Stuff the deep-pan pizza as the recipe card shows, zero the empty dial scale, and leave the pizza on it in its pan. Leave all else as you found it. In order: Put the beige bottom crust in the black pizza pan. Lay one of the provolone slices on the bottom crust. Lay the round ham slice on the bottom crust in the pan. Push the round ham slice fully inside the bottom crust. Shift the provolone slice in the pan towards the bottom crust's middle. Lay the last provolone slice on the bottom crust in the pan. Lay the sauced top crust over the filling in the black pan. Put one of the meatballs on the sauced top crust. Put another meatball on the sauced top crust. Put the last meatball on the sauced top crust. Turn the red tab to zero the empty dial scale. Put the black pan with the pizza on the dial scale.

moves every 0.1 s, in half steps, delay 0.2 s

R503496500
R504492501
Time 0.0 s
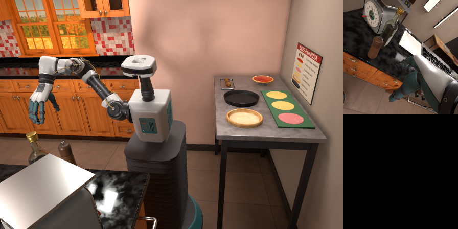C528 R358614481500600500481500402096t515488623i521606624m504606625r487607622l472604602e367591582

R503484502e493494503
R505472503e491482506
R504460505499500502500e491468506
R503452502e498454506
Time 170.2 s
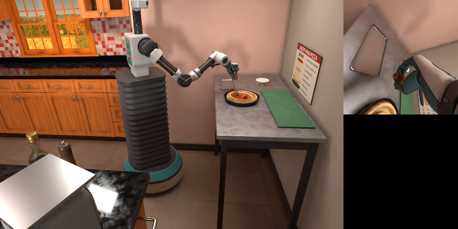C528 R615656693544589490546487588027t515524624i524564625m507569624r490542556l478542551e514646666

R517498397498528499500
R517502399500528500500
R518506402500526500500
R514510417498520499500
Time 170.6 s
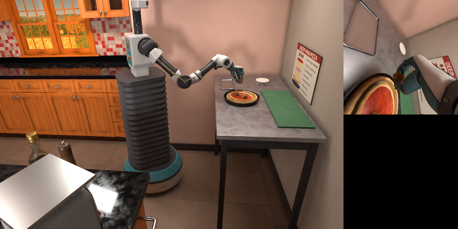C528 R619656671541589481562488577027t515524624i524564625m507569624r490542556l478542551e513645653

R509512438498516499500
R504508463500510500500
R500500483
R498496496498502499500
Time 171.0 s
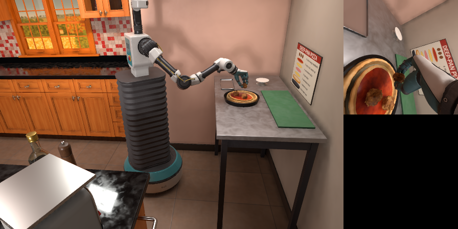C528 R622659655538589476572488568027t515524624i524564625m507569624r490542556l478542551e512643644

Rt499509499m499496500r500501500
hold
hold
hold
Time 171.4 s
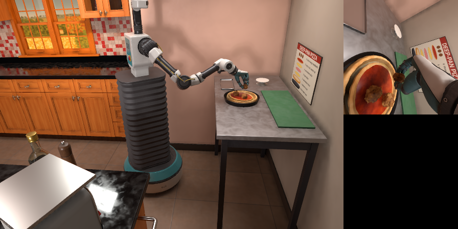C528 R622659654538589475573488567027t515524624i524564625m506569625r490543556l478542551e512642643

R496520502
R494544501
R494548501
R496534499
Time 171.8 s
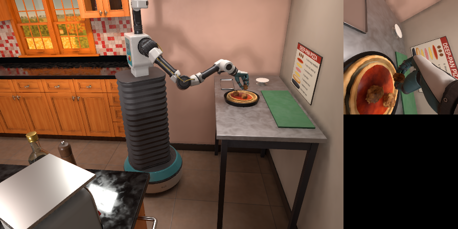C528 R622662654538589475573488567027t514524624i523564625m506568625r490543556l478542551e512643643

R497526500
R497524500
R496512502
R496502502
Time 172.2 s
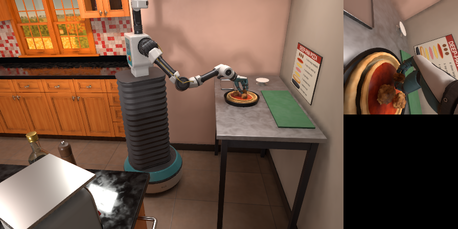C528 R622671653538589475573488567027t514524624i523564625m506568625r490543556l478542551e510645644

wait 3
R497494500t501507499i500496499m500497499
Rt500502500i500499500m500499500
R497492500t500499500i500501500m500501500
R499492502t500497500i500503500m500503500
R499492502t500495500i500505500m500505500
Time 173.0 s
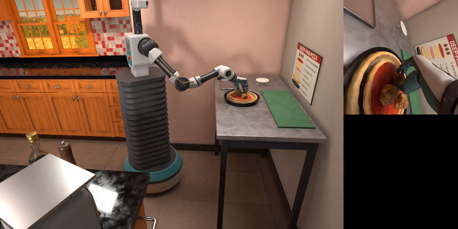C528 R622672653538589475573488567028t514523625i524564625m506569625r490543556l478542551e509646644

R496490502t500486500i500518500m500514500r500498503l500500503
R496470502t501490500i500516500m500511500r500497504l500499503
R496450499r500498507l501498506
R499434494501502498500l500499504
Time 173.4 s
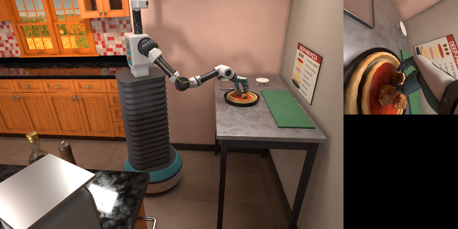C528 R622671654538589475573488567047t514514625i524575626m506578626r490542558l478541552e509645644

R499430487504508498500r500500504l500500503
R502430472509524494500l500500502
R501438457513540492500t500501500r500500502
R498450447515548489500r500500502
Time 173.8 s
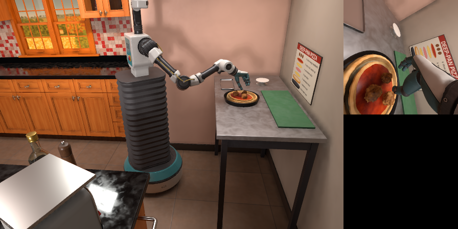C528 R622658652538589475576486564057t515511625i524583625m506582625r490541564l478540557e511643642

R490464444516550487500l500500501
R483476441516552487500
R476482444516552487500
R463480445516552487500l501499501
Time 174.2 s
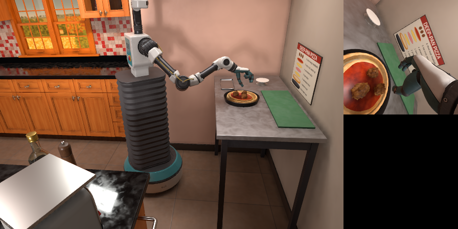C528 R622649640536589472591474533056t515511625i524583625m506582625r490540566l478540558e510642637

R453478445516552487500
R447478450516552487500
R445478456518552488500
R440476460518550488500
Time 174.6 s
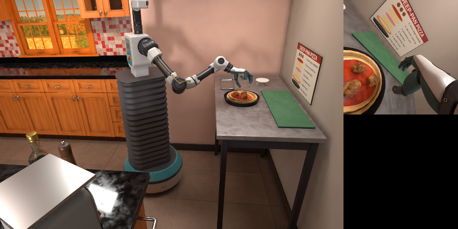C528 R614646628533589470593464494056t515511625i524583625m506582625r490540566l479539560e504643630

R434472458516552487500
R430472458516552487500
R431472459517550490500
R441476463516542492500
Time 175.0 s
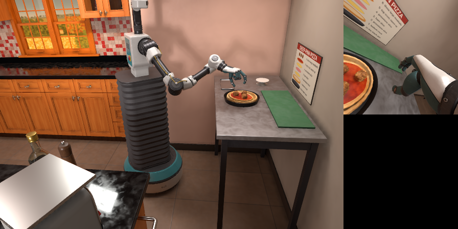C528 R601641619531590469580458457056t515511625i524583625m506582625r490540566l479539560e498641621

R454480472512534494500
R473488486507520497500
hold
hold
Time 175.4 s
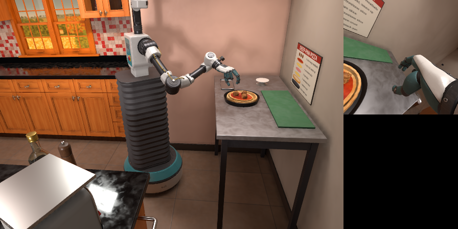C528 R590637612529591470562458433056t515511625i524583625m506582625r490540566l479539560e494634611

hold
hold
hold
hold
Rt516507501i501510499m500504501r500500501
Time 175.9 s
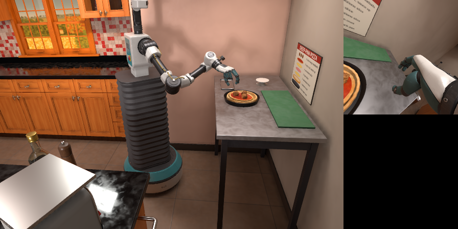C528 R590637612528591470561459432056t515511625i524583625m506582625r490540566l479539560e494634611

Rt542530493i502529495m500516501r499500517l500499504
Rt554553477i502550481m500543497r496526548l496507529
Rt538569460i502548475m499557484r491578547l488541544
Rt505567454i500527482m498548480r493598519l477575526
Rt485545469i500511490r496582484l482573502
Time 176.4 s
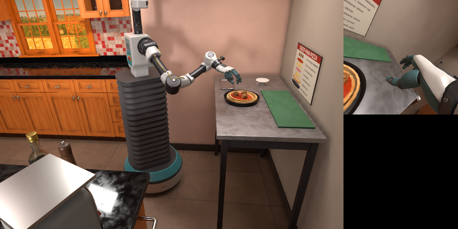C528 R590637612528591470561459432055t555535620i526611621m506600627r490540586l481538567e494634611

Rt489520486i500505494m499510491r501530485l495548483
Rt493504499i501501500m500498502r501506494l500516488
Rt494493510i502493507m500451520r501472516l502497502
Rt487486516i502478518m501403500r504422509l507456516
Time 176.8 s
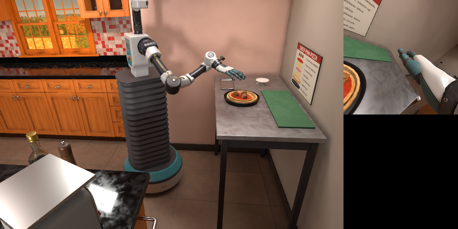C528 R590637612528591470561459432028t560601576i526640601m504648608r483640602l459616592e494634611

Rt479480516i502474518m501402459r507402470l516422495
Rt480483512i502483511m501439441r506427444l516427463
Rt485492502i500489505m500483458r503473446l516461453
Rt493497500i500493503l507495469
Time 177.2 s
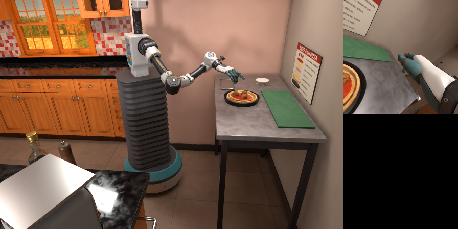C528 R590637612528591470561459432000t548589591i529623615m505556610r487564614l462575604e494634611

Rt498498500m500500493l500501489
Rt500498501m500501495
Rt500498501r500500499 B502498496
Rt500499500l500500499 B505494488
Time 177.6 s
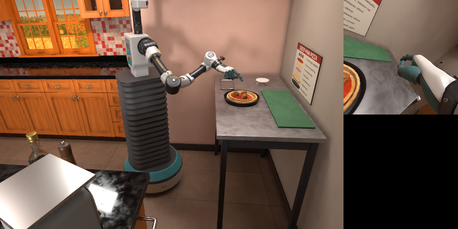C528 R590637612528591470561459432000t533580594i529610621m505539568r490537560l478538557e494634611

B508489480
B511485472
Rt499500500 B514480464
B517476456
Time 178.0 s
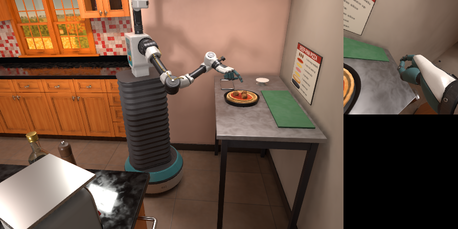C528 R589637606527591469559459430000t533578595i529609622m505540564r490537559l478538555e493634608

B519472450
B521469444
B523466438
B525463432
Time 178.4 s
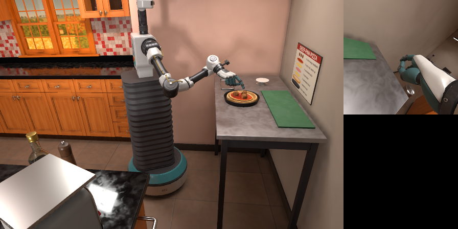C528 R585637579522591466550459423000t532578595i529609622m505540564r490537559l478538555e490633594

B526460427
B527458425
B529456422
B529456421
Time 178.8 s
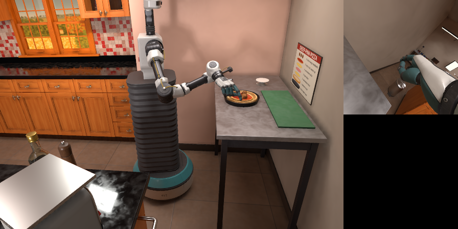C528 R572637541515591462533459415000t532578595i529609622m505540564r490537559l478538555e481633574

B529455419
B529455418
B529455419
B529456421
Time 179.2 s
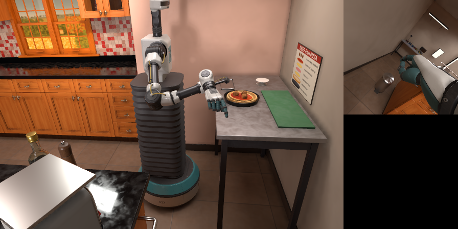C528 R546637498505591460511459409000t532578595i529609622m505540564r490537559l478538555e466634553

B528457424
B527459426
B525462430
R498494506 B524464434
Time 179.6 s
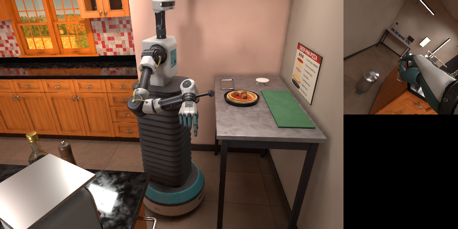C528 R510637463495591460489459409000t532578595i529609622m505540564r490537559l478538555e446633536

B522467441
B520471447
B518475454
B515479460
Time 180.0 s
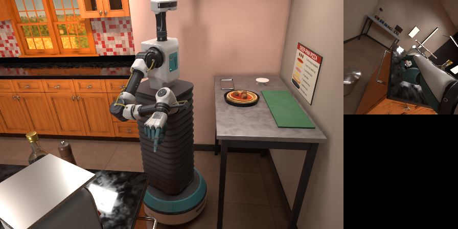C528 R474637442487591461471459413000t532578595i529609622m505540564r490537559l478538555e426633526

B512482467
B510486475
B507491484
B503496492
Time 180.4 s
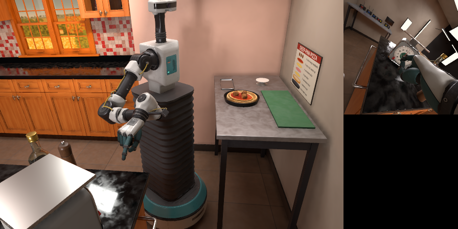C528 R450637433483591463460459418000t532578595i529609622m505540564r490537559l478538555e413634522

hold
hold
hold
hold
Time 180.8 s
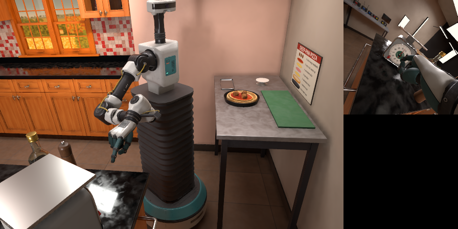C528 R444637431481591464457459419000t532578595i529609622m505540564r490537559l478538555e410634521

hold
hold
hold
hold
